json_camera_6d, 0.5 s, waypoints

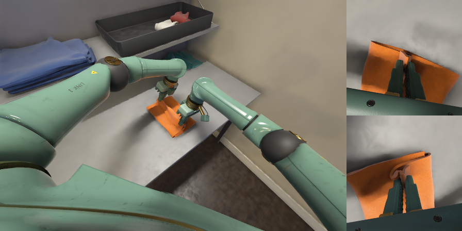R 42 34 609, -32 65 69, -71 32 -63, 6. L -69 -94 704, -40 55 73, 70 -34 63, 6. Base. Head 17 54. Camera 566, 0 -58 -81
{"right": {"position": [0.042, 0.034, 0.609], "rotation": [0.625, 0.693, -0.358, -0.710, 0.316, -0.629], "gripper": 0.006}, "left": {"position": [-0.069, -0.094, 0.704], "rotation": [-0.597, -0.763, 0.249, 0.698, -0.339, 0.631], "gripper": 0.006}, "base": [0.000, 0.000, 0.000], "head": [0.300, 0.948]}

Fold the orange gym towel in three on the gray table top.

{"right": {"position": [0.046, 0.037, 0.618], "rotation": [0.624, 0.693, -0.360, -0.707, 0.306, -0.637], "gripper": 0.007}, "left": {"position": [-0.065, -0.092, 0.712], "rotation": [-0.594, -0.764, 0.252, 0.695, -0.330, 0.639], "gripper": 0.007}, "base": [0.000, 0.000, 0.000], "head": [0.300, 0.948]}
